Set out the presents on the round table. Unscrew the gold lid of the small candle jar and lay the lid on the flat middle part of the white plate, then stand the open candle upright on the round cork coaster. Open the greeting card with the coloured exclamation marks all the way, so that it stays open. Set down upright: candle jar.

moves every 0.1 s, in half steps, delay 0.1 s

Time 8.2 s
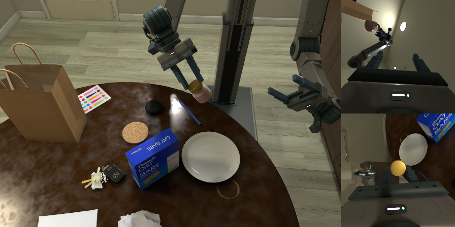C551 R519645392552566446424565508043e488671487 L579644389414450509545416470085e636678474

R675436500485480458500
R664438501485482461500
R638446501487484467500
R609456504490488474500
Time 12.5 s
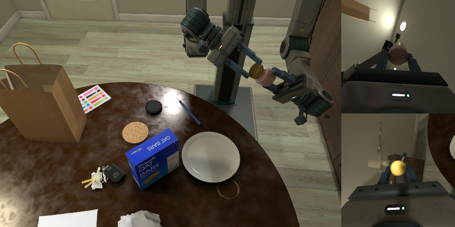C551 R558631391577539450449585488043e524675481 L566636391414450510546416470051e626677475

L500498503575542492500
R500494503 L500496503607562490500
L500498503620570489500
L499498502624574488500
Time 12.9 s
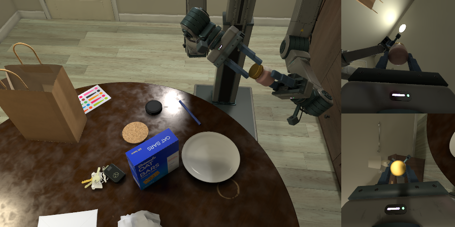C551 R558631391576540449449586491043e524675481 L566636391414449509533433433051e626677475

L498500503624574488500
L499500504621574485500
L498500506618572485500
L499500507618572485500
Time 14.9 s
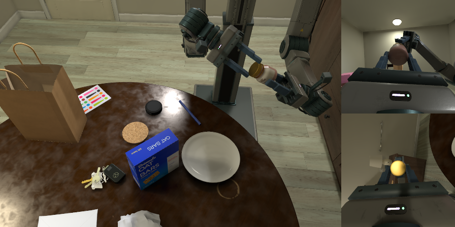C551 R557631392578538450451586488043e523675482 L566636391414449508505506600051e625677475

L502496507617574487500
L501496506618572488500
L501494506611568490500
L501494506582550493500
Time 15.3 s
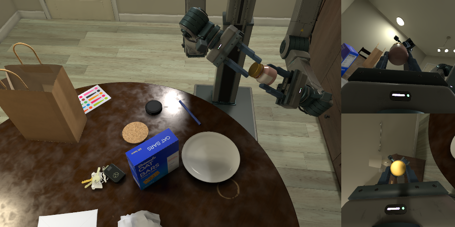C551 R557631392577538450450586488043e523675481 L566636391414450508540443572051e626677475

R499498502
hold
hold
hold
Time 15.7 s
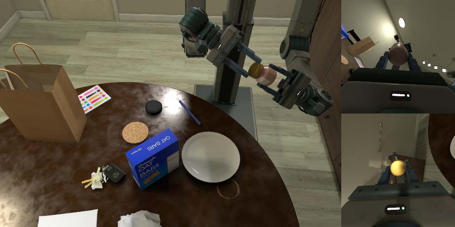C551 R557631392577539450450586488043e523675481 L566636391414450509548425546051e626677475

L502496504
R490492503
R474482505
R456482501501500506500
R447498494500498513500
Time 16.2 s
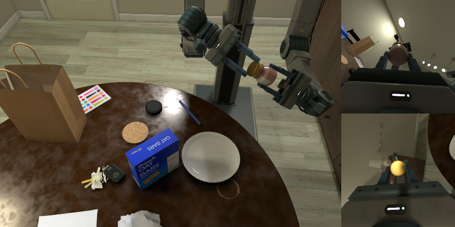C551 R555629392577539450450586488043e521674481 L566636391414450509548425546051e626677475

R448532479501498528500
R452574460503496545500
R457608444503496561500
R459630432504494569500
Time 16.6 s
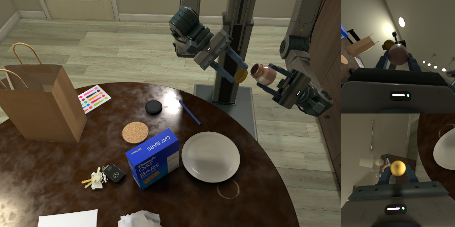C551 R546636387571551451436576488043e514672478 L565636391414450509548425546051e626677475

R457638428503494574500 L503496502488492503500
R454640429504494576500 L500496503465480503500
R450640431503496578500 L500496503444468507500
R450638431503496578500 L500496503431460507500
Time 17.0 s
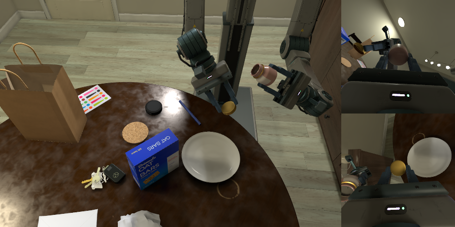C551 R539658375546576455412546486043e520669474 L566636391414450509546431556051e626677475

R454636436503496574500 L500496503427458509500
R460638444504496564500 L500496503425456508500
R471634459502496547500 L500496503425456508500
R483626476501498528500 L500496503427456506500
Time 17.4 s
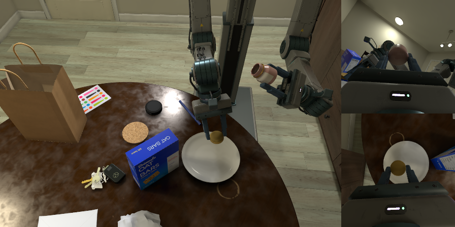C551 R531681365515590458402509485043e529667471 L566636391414450509531463588051e626677475

R491606493 L499496504427458506500
R497580500498500506500 L499496504427458506500
R500554503 L499496504437464506500
R500536503
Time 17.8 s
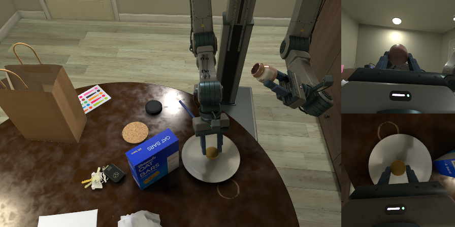C551 R530698362507591459401500484043e531669474 L566636391414450509508504600051e626677475

R500524503
R500514503 L500496503494498501500
hold
hold
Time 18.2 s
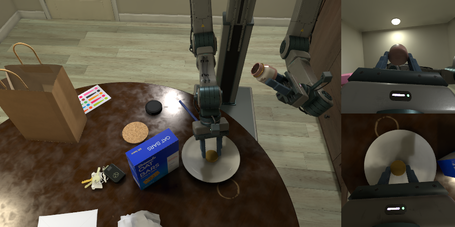C551 R530703362507591458401500484043e531670475 L566636391414450509501516599051e626677475

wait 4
L499496502
hold
hold
R500494503500500500505
R500494503500500500537
hold
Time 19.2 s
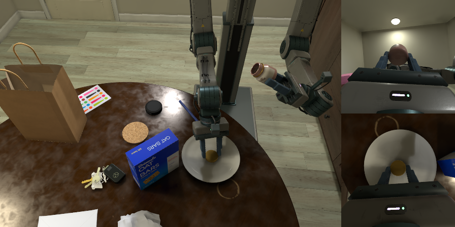C551 R530703363507591458401500484043e531670475 L566636391414450510502516599051e626677475

hold
hold
R499492502
R499472502
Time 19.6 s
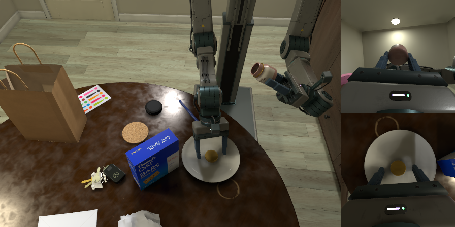C551 R530703363507591458401500484080e531670475 L566636391414450510502516599051e626677475

R500446503
R504412505500500497500
R507386511499500492500
R517366524500502477500
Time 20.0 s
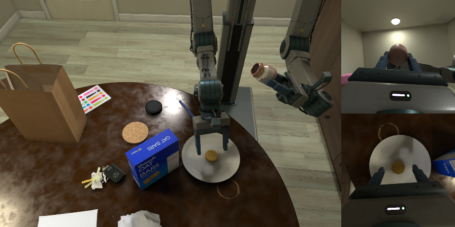C551 R530694363507590458401501484080e531669474 L566636391414450510502516599051e626677475

R528358542498504460500
R539358558497504445500 L499496504
R544360570498506435500
R548360575498504428500
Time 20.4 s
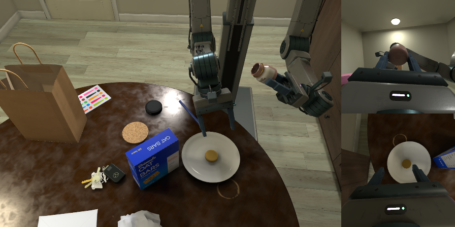C551 R534671369526586456403522486080e528668472 L566636391414450510502516599051e626677475

R549360577498504425500
R549358577498504425500
R549358577497504426500
R548364575497504429500
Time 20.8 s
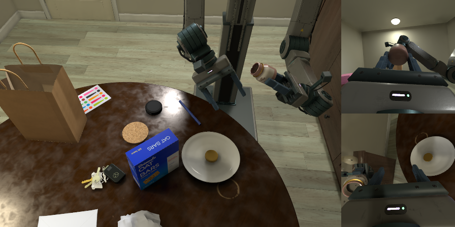C551 R542649380556568453419558488080e520670475 L565636391414450510502516599051e625677475

R548378568499504433500
R555412553499502446500
R564452535500502462500
R572492515500500477500
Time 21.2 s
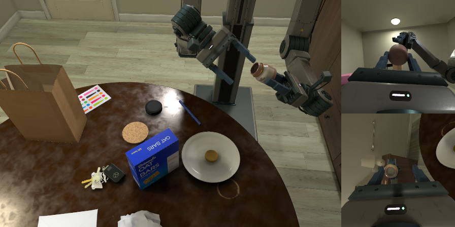C551 R550631390574545450443581489080e516672478 L565636391414450510502516599051e625677475

R573516504499500489500
R570528499
R562532498498500499495
R543522500500500500500
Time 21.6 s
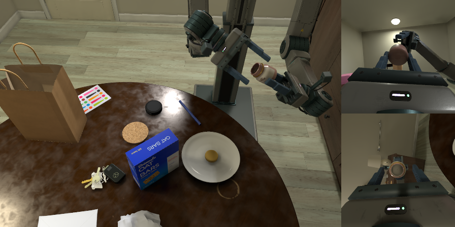C551 R562633391577539450449585488080e528675482 L566636391414450510502516599051e625677475

hold
hold
hold
R499498502500500500495
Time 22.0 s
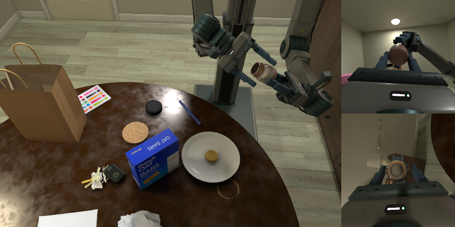C551 R566636391577539450449585488075e535675484 L566636391414450510502516599051e625677475

hold
R500496503500500500495
hold
R500496503500500500495
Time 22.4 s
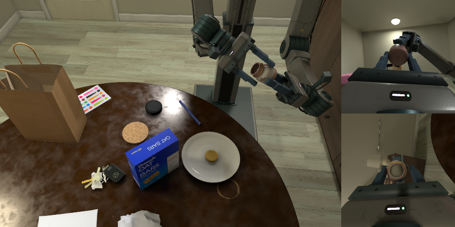C551 R566636390577539450449585488065e535675484 L566636391414450510502516599051e625677475

R500498503
R500498503500500500495
hold
R500498503500500500495
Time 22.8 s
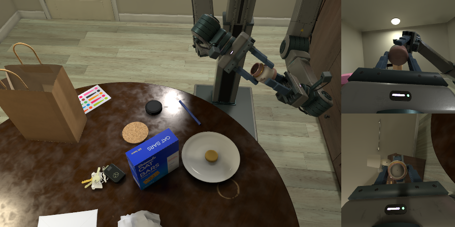C551 R566636390577539450449585488055e535675484 L565636391414450510502516599051e625677475

hold
R498500503500500500495
hold
hold
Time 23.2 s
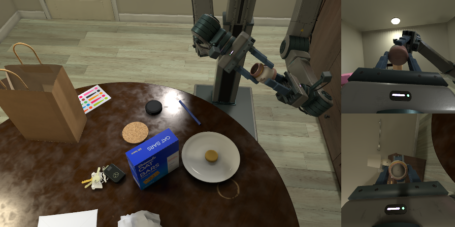C551 R566635390578539450450586488051e535675484 L565636391414450509502516599051e625677475

hold
hold
L502494504500500503539
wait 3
R500496503 L500498503500500500500
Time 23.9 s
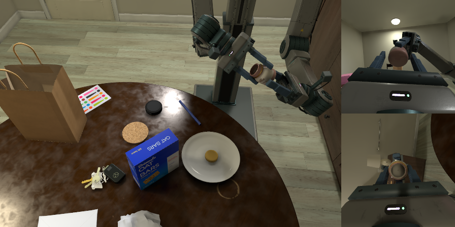C551 R566636391577539450449585488051e534675484 L566636391414450509501516599081e625677475

hold
R489488504
R468476505
R438472508499500504500
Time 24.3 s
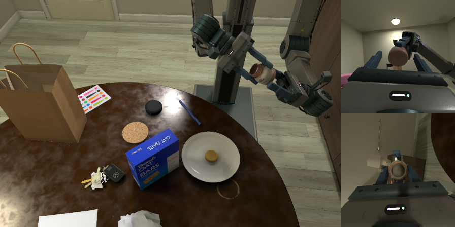C551 R565636391577539450449585488051e534675484 L566636391414450509501516599090e625677475

R413482508500500510500
R387508505501500521500
R366540502503500532500
R352562501504498544500
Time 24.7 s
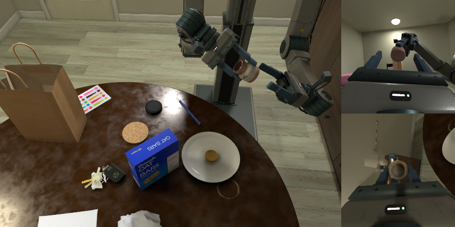C551 R551634391574545450443582489051e520675482 L566636391414450509501516599090e625677475

R345578501505498549500
R340582500504498554500
R338584500504500554500
R338582500504500554500
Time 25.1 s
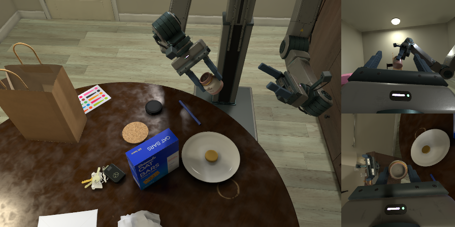C551 R525647391560565453423564490051e498673484 L565636391414450509501516599090e625677475

R336582502505500552500
R338580500504500554500
R336580499504498554500
R336578499504498554500
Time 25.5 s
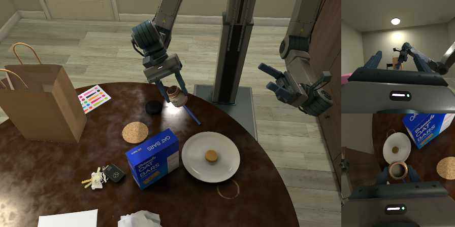C551 R498661391538580455408539491051e483670489 L565636391414450509501516599090e625677475

R335578501504500554500
R346584502502500550500
R366594502502500542500
R403602501503500532500 L503496502
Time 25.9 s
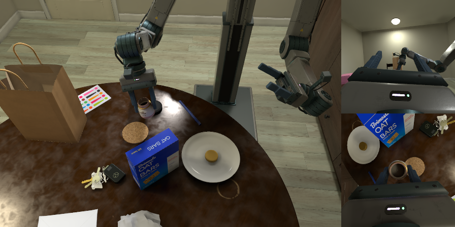C551 R472675391514589457401511491051e473668494 L565636391414450509501516599090e625677475

R445606503501500521500
R479596501
R499574502
R503552502
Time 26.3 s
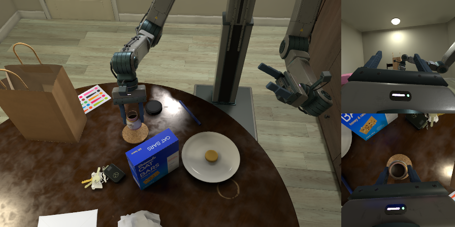C551 R461692391504591458400500490051e473670499 L565636391414450509501516599090e626677475

R504536501
R503524502
R503512502
hold
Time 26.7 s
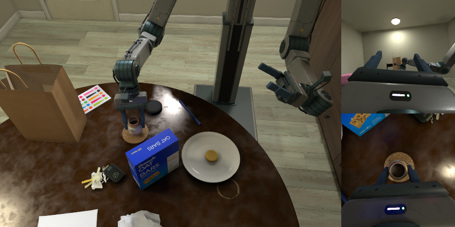C551 R462699391504591458400500491051e475672501 L565636391414450509501516599090e626677475

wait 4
R503496500 L504498501
hold
L506498502
hold
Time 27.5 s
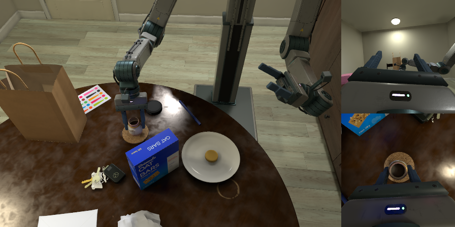C551 R462699391504591458400500491051e475672501 L565636391414450509501516599090e626677475

hold
hold
R503494502500500500490
R503494502500500500534
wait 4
R502494501
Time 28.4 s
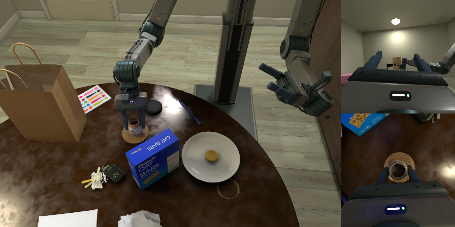C551 R462699391504591458400500491051e475672500 L566636391414450509501516599090e626677475

hold
hold
R502492501
R503472502
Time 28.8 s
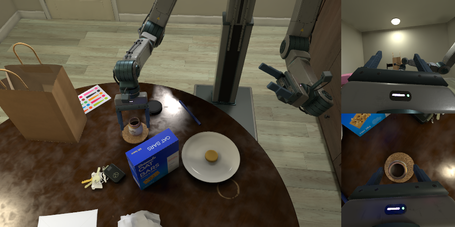C551 R462699391504591458400500491085e475672500 L566636391414450509501516599090e626677475

R502442504
R498406506
R490386513
R458402541
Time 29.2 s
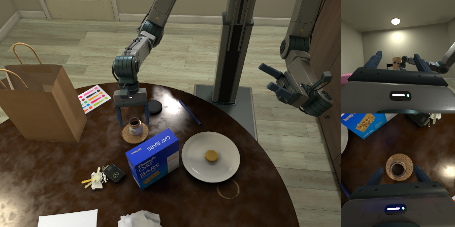C551 R462692391504591458400500491085e474670499 L566636391414450509501516599090e626677475

R421436573
R390476599500504500500
R374498612497510500465
R374514610490528503500 L499496504
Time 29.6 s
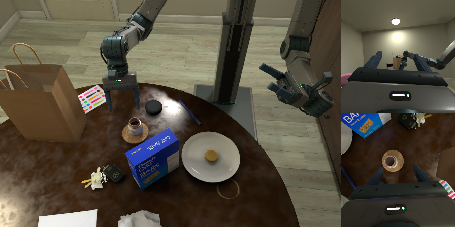C551 R452680400503591458400499491085e459663507 L566636391414450509501516599090e626677475

R381520600486544505500
R399522584481560508500
R412522571478566508500
R421522563478570508500
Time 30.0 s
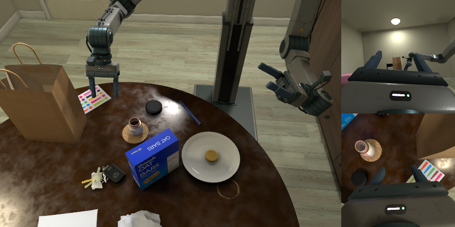C551 R431683417492588453401498512063e441651531 L565636391414450509501516599090e626677475

R423524559477572507500
R426522559477570507500
R429522559478568508500
R439518552481558508500
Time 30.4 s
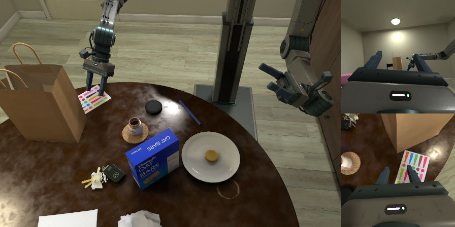C551 R419688426468581450414497550050e436643545 L566636391414450509501516599090e626677475

R452512542485548506500
R472506526491530505500
hold
hold
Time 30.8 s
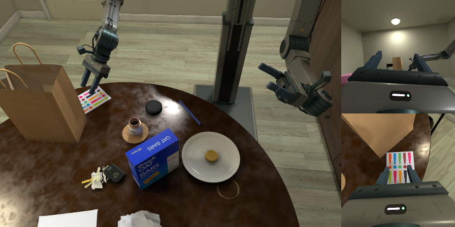C551 R410690434452575455432500573050e436642549 L565636391414450509501516599090e626677475

hold
hold
R494522498500502500500
R489546494
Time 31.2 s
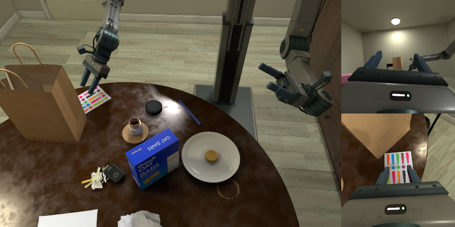C551 R409691434450574455433500574050e436643549 L566636391414450509501516599090e626677475

R485562491500504500500
R486558492
R491546495
R499534502
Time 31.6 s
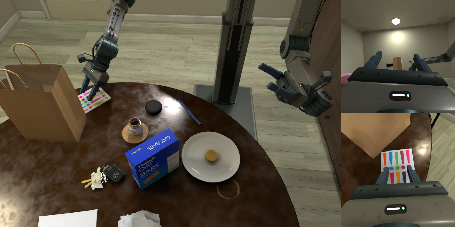C551 R406700432449574456435500576050e442651547 L565636391414450509501516599090e626677475

R510520510
R519508518
R527502524
R531500529
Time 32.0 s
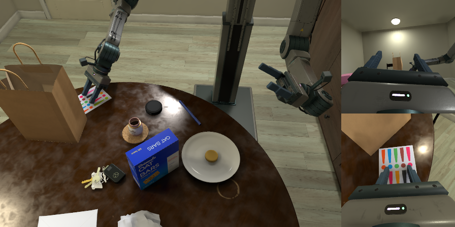C551 R408704434449574456435500576050e444654547 L566636391414450509501516599090e626677475

R532502530
R532502527
R522502520
R513502513501502498500
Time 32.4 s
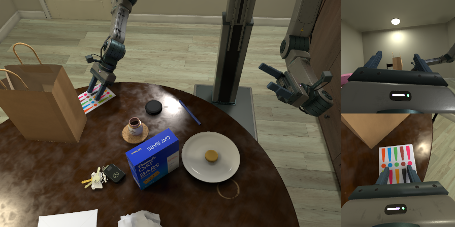C551 R413704438449574456435500576050e444653552 L566636391414450509501516599090e626677475

hold
hold
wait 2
R502490504501500498540
R500476503500500497540
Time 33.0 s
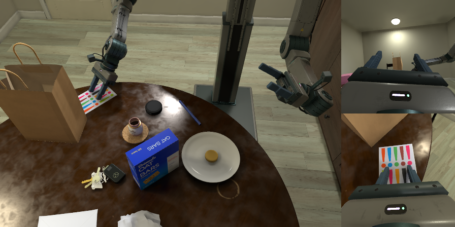C551 R413704438449574456435500576050e444652552 L566636391414450509501516599090e626677475

R493462502496500495540
R490456500492500494540
R490464500492500494540
R497478500495500496538
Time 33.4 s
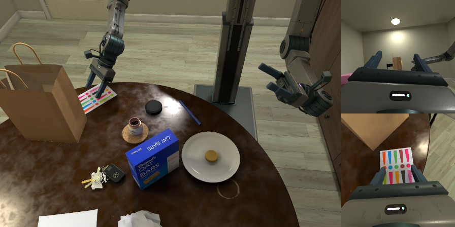C551 R412699438451574455435503576082e440647553 L565636391414450509501516599090e626677475

hold
hold
hold
R501506498500498500500
R501516498
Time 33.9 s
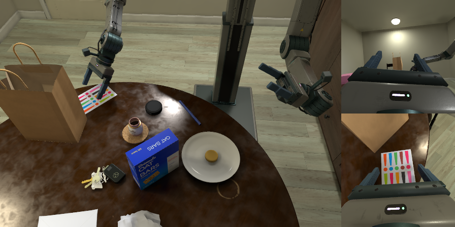C551 R412698438452574454435505576110e438643554 L566636391414450509501516599090e626677475

R501524496500496500500
R502526494
R502522497
R503516500
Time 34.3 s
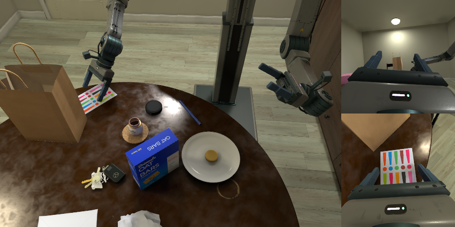C551 R411701437452574453434505575110e440647553 L566636391414450509501516599090e626677475

R502508501
hold
R505500496
R509500492
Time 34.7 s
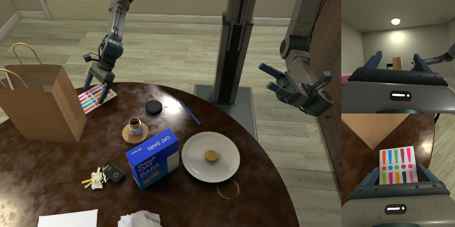C551 R412704437452574453434505575110e442650553 L566636391414450509501516599090e626677475

R510498490
hold
hold
R504498501
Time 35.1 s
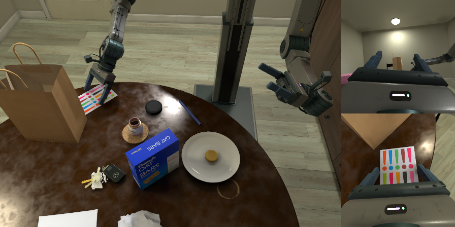C551 R412704436452574453434504575110e443652551 L566636391414450509501516599090e626677475

hold
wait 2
R502494501
R502492501
R502490501
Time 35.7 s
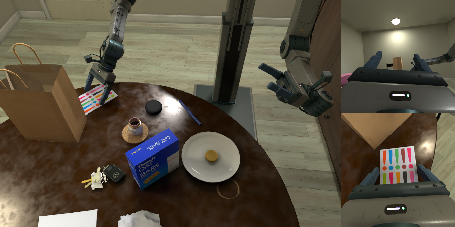C551 R413704436452574453434505575110e443652552 L566636391414450509501516599090e626677475

R503492500
R504498501
R504504501
hold
